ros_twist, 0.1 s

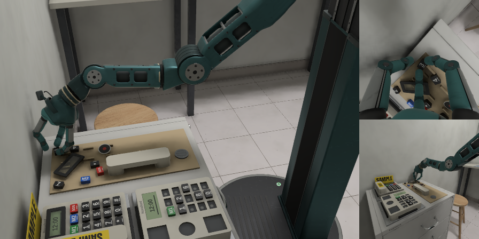R 729 99 31, 32 13 -94, -87 -35 -34, 28, tips 0 -22 153, 19 11 152, -19 11 152. Base. Camera 411 914 696, -4 -81 -58, -100 5 0

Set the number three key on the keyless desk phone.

twist: {linear: {x: 0.000, y: 0.000, z: 0.000}, angular: {x: 0.00, y: 0.00, z: 0.00}}
gripper: {position: 0.022}
thumb: {thumb_x: 0.000, thumb_y: 0.025, thumb_z: 0.000}
index: {index_x: -0.020, index_y: -0.011, index_z: 0.000}
middle: {middle_x: 0.022, middle_y: -0.009, middle_z: 0.000}
cmd_vel: {linear: {x: 0.000, y: 0.000}, angular: {z: 0.00}}
